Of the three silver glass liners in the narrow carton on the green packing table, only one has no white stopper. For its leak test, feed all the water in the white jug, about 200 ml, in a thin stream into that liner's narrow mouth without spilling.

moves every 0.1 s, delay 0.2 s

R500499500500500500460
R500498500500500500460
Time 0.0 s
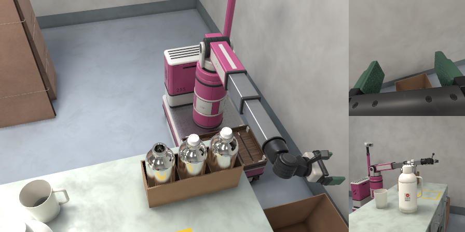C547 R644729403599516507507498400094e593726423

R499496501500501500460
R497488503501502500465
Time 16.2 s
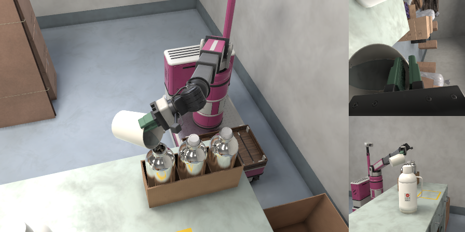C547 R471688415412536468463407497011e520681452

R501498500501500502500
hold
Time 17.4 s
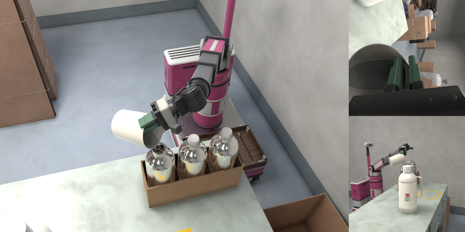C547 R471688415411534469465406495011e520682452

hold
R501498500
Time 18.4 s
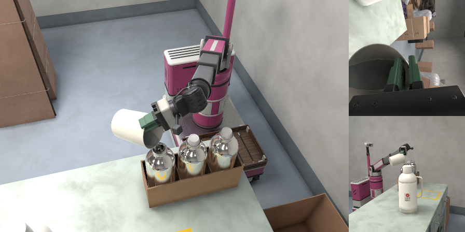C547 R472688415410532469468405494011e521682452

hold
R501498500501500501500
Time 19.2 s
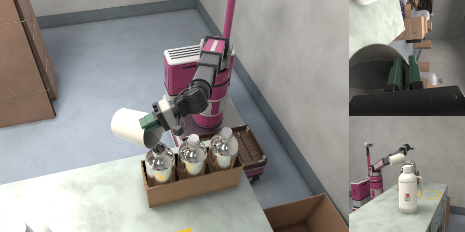C547 R472688415410531470470405493011e521683451

R502499500501500501500
hold
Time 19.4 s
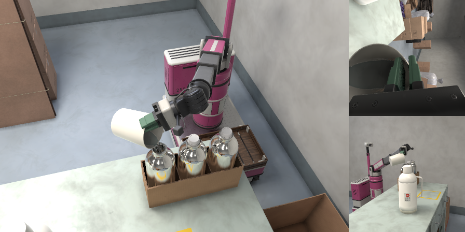C547 R472688415410531470469405493011e521682451

R501498500501500502500
hold
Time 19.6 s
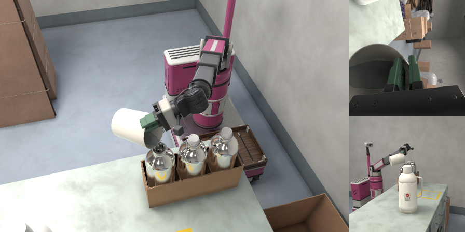C547 R472688415410531470470405493011e522683451

R502498499
hold
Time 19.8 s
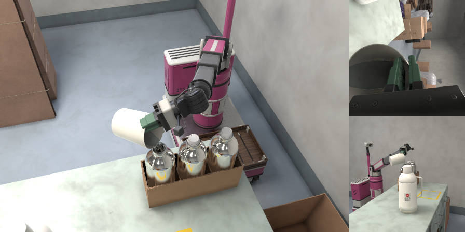C547 R472688415410530470470405493011e522683451

hold
hold
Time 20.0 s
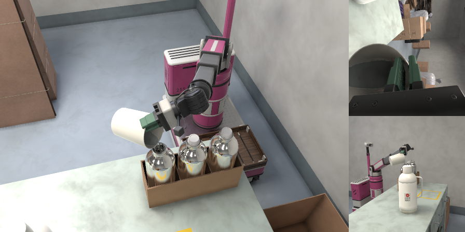C547 R473687414409530470471405493011e522683451

R501498500501500501500
hold
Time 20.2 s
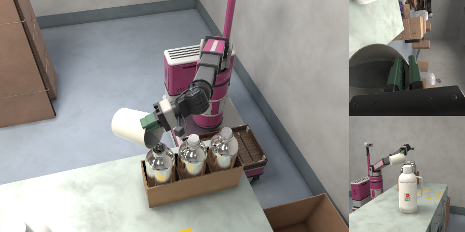C547 R473687414409530470471405493011e522683451

hold
R501499500500500501500
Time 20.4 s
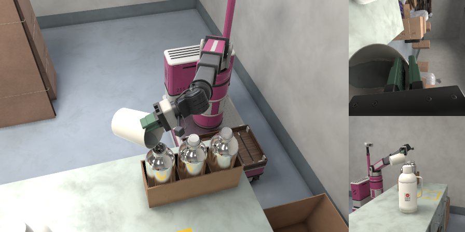C547 R473687414409530470471405492011e522683451

hold
R502498499501500502500
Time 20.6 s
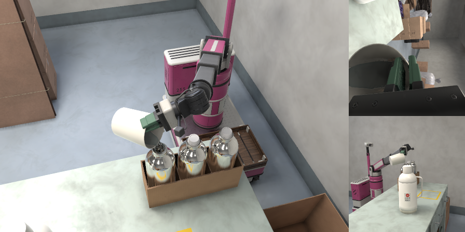C547 R473687414409530470471405492011e522683451

hold
hold
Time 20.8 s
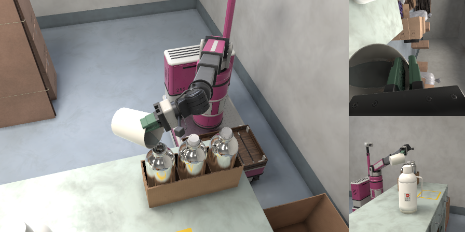C547 R473687414409529470472404492011e522683451

hold
R501498500501500501500
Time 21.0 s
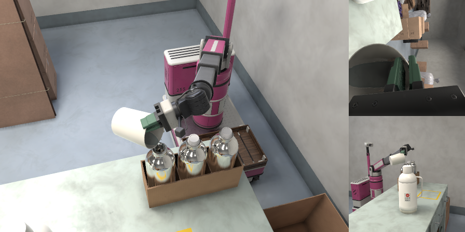C547 R473687414409528470473404492011e523683451

hold
hold
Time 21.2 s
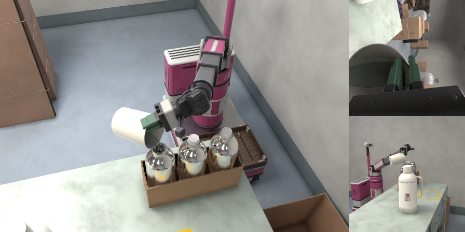C547 R473687414409528470473404492011e523683450

R502499500501500501500
hold
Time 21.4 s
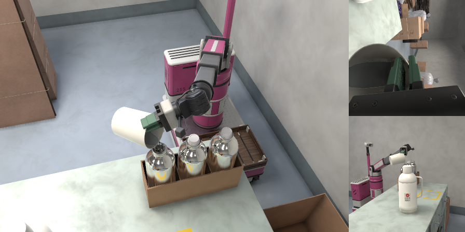C547 R473687414409528470473404491011e523683450

hold
R501498499500500502500
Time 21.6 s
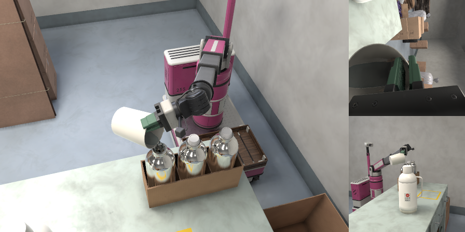C547 R474687414409528471474404490011e523684450

hold
R501498499501500501500
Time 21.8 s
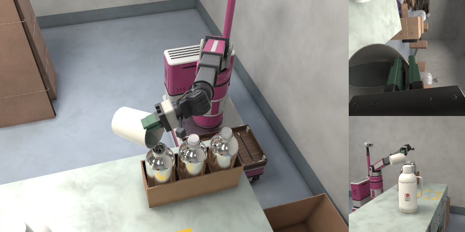C547 R474687414409528471474404490011e523684450

R501498500501500501500
hold
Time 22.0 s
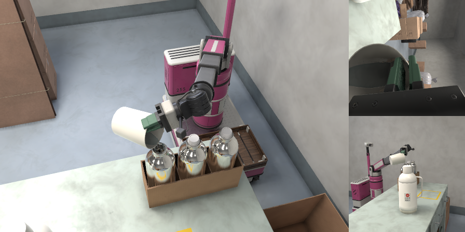C547 R474687414408526471475404491011e523684450

R502499500
R502498499501500501500
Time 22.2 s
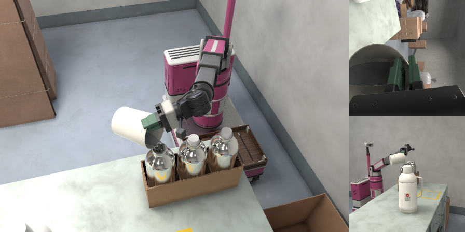C547 R474687414408526471475404490011e524684450

hold
R501498500501500501500
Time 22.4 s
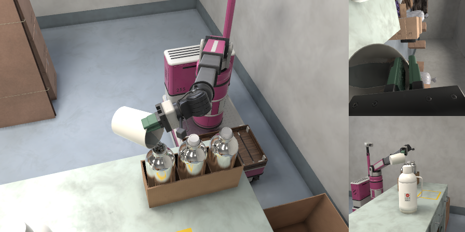C547 R474687414408526471476403490011e524684450

R501499500
R501499500501500502500
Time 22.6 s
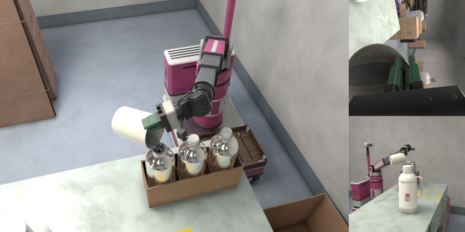C547 R474687414408526471476403489011e524684450

R501498499
R502498499
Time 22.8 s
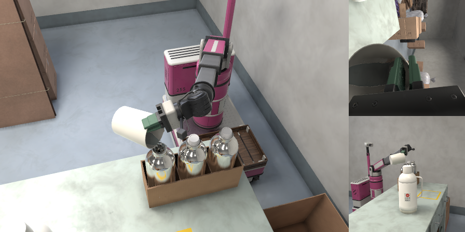C547 R474687414408526471477403489011e524684450

hold
R502499500501500501500
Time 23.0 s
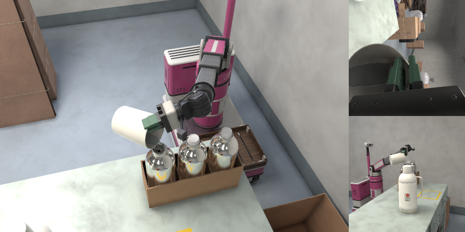C547 R474687413407525471478403489011e524684449

R501498500501500502500
R501498500
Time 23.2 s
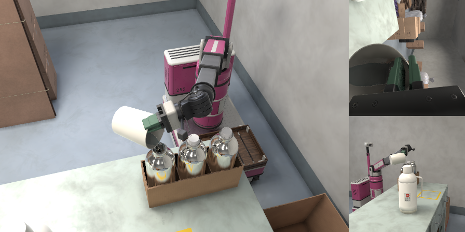C547 R475687413407525471478403489011e525685449

hold
R502499499501500501500
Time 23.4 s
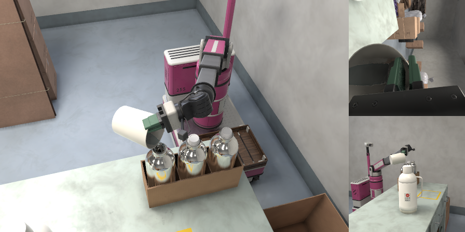C547 R475687413407524471479403488011e525685449

R502498499
R502498499501500502500
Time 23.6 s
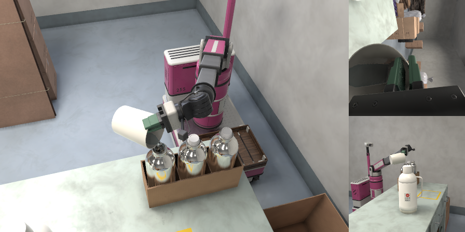C547 R475687413407523471479403488011e525685449

hold
hold
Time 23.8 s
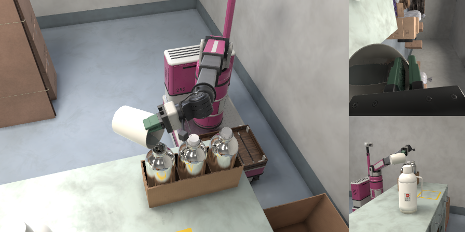C547 R475686413407523471480403487011e525685449

R502499500501500501500
hold
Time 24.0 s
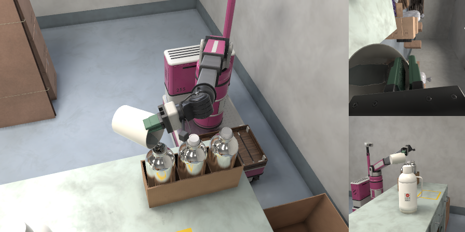C547 R475687413407522472481403487011e525685449

R502499499501500502500
hold
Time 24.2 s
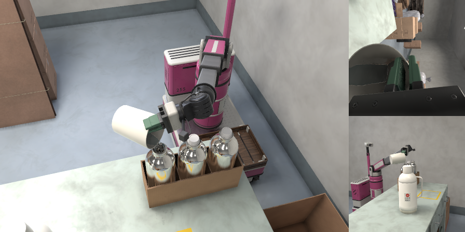C547 R475687413407522472481403487011e526686449

R502499499
R502499499501500501500
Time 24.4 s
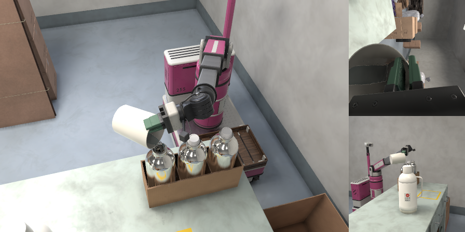C547 R475687413406521472482403486011e526686449

R502499499501500502500
R502499499501500502500
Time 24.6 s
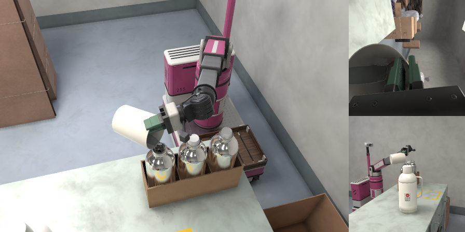C547 R476687413406521472483403486011e526686449

R503499499501500502500
R503499499501500502500
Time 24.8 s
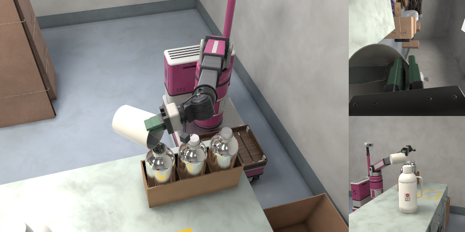C547 R476687412406520472484402485011e527687448

R503499499501500502500
R503499499502500503500
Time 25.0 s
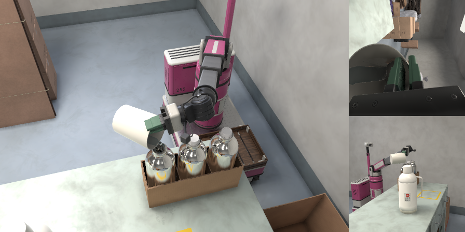C547 R476687412406519472485402485011e527687448

R504499498502500503500
R505499498502500503500
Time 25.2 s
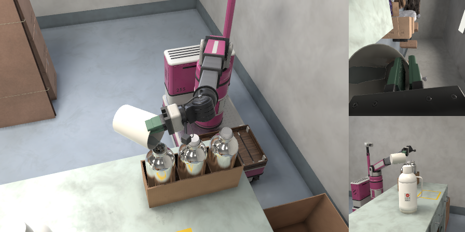C547 R477687412406518472486402484011e527688448

R505499497502500503500
R505499497502500504500
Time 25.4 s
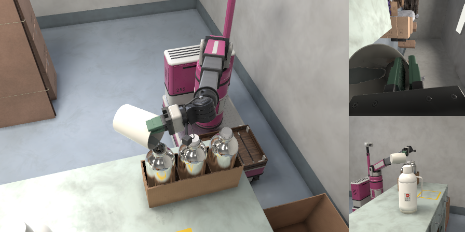C547 R478687412405516472489402483011e529689447

hold
hold
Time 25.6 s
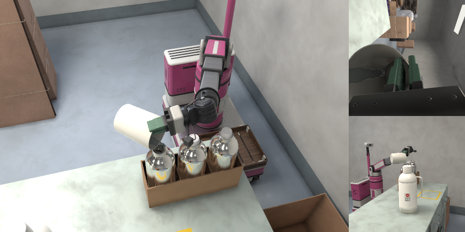C547 R478687411405515473490402482011e529689447

hold
hold
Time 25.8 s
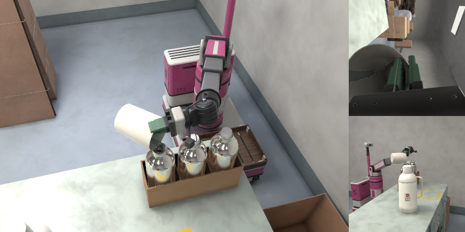C547 R479687411405513473492402481011e530690447

hold
hold
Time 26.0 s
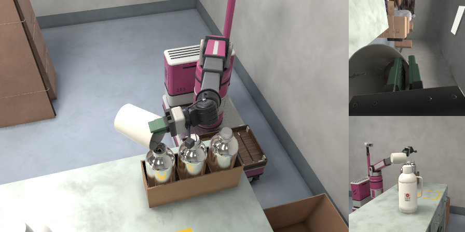C547 R479687411405513473492402481011e530690447

hold
hold
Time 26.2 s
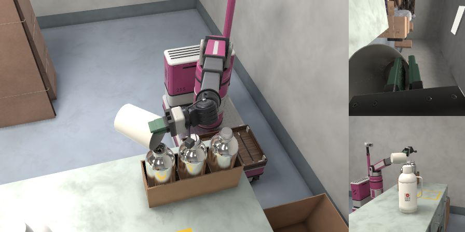C547 R479687411405513473492402481011e530690447

hold
R500498501500500499500
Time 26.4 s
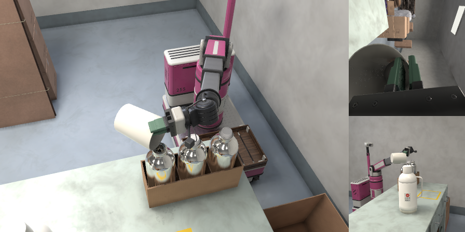C547 R479687411405513473492402481011e530690447

R498498502499500498500
R494496504497500495500
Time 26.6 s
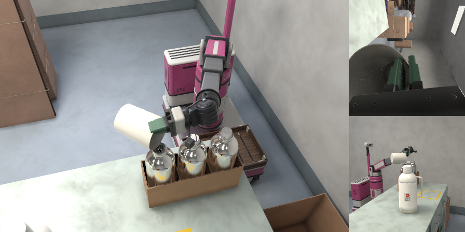C547 R479687411405513473492402481011e530690447

R489496506495500491500
R486497508492500485500
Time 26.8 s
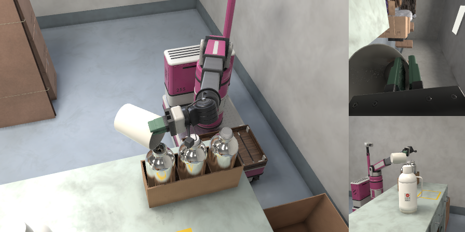C547 R478687411405515473490402482011e528688447

R484500509489500481500
R483504510488500479500
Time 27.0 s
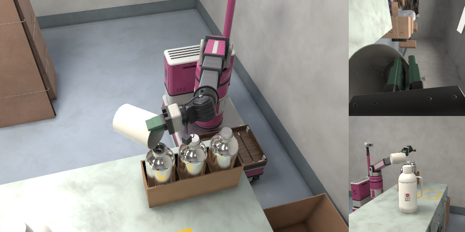C547 R476686412406519472485402485011e527686448

R482507510488500479500
R473506511488500479500
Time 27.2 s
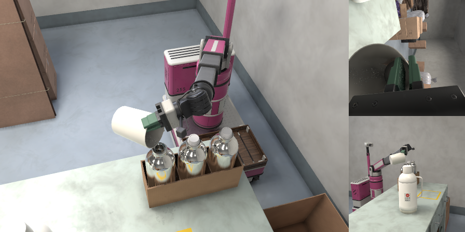C547 R472687415410532469468405495011e519680452

R461505510489500480500
R450508504490500481500
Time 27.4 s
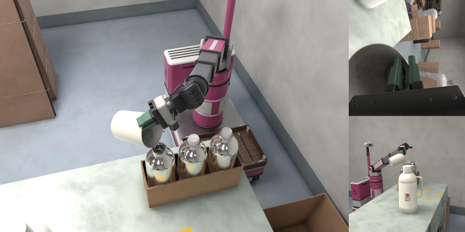C547 R468688417416543466454411503011e512677456

R444511498491500483500
R442515493491500484500
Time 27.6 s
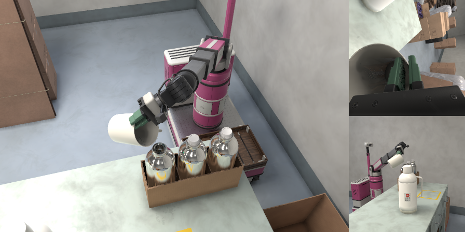C547 R459690419423552462441420509011e500675458

R443518490491500485500
R444520488492500486500
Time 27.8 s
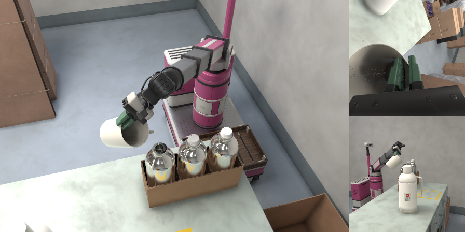C547 R447693418430558458432428514011e486675458

R445521487492500486500
R446523487492500486500
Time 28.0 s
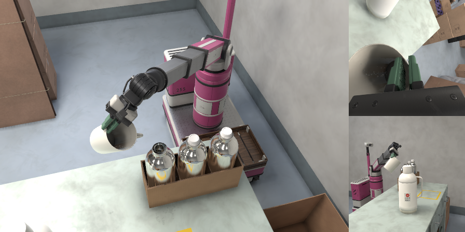C547 R438696416435562455426435518011e479676458

R447525487493500487500
R448526486493500487500
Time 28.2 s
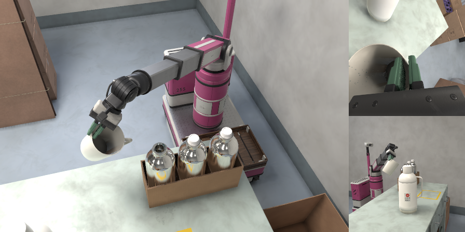C547 R426701413442565452420444521011e466679457

R448528485493500487500
R449529485493500488500
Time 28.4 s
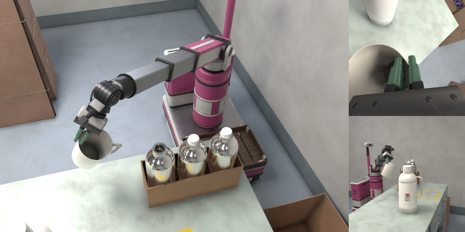C547 R412708410450568447414456525011e446684454

R451530485493500488500
R452531485493500488500
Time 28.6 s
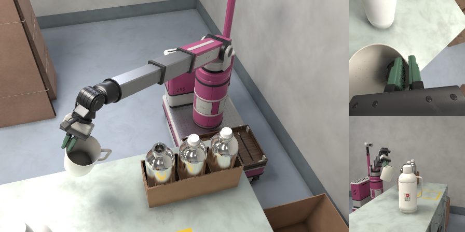C547 R403712407455570444411464527011e439687453

R453533485493500488500
R454535485493500489500
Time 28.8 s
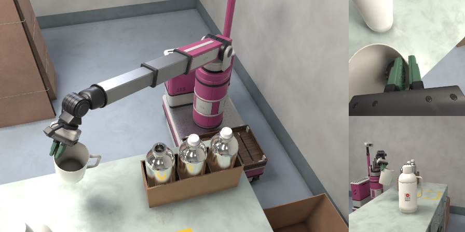C547 R390721403463571440407475528011e420695451

R455537485494501489500
R458538485495500490500
